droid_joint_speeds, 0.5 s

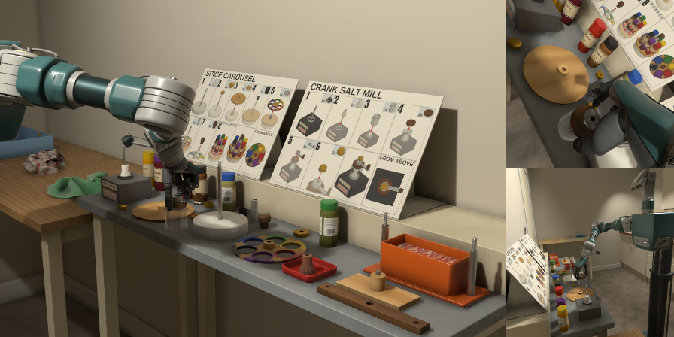R joints 73 74 -101 126 43 -42 45, 439 -195 70, -1 -1 -100, 90 44 -1, 66, tips 15 6 125, 23 88 126, 6 87 125, -9 40 66, -21 39 60. Torso joints 753. Camera -644 -1472 569, 71 66 -24, 68 -73 0

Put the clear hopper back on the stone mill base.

[-0.05, -0.02, -0.01, -0.03, -0.06, 0.03, 0.03, 0.41, 0.000, -0.003, 0.000, 0.000, -0.013, 0.000, 0.000, -0.014, 0.000, 0.000, 0.000, 0.000, 0.000, 0.000, 0.000, 0.000]
